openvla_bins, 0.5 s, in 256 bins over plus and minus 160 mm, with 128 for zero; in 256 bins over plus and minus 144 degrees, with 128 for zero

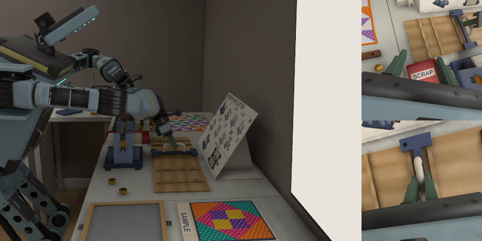R -26 112 1467, 44 85 29, 12 26 -96, 13. L -182 -67 1684, 65 76 -3, -33 25 -91, 61. Base. Camera 554, 2 -96 -26

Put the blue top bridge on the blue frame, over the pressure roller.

99 51 106 129 106 122 1 128 128 128 128 128 128 141 128 128 128
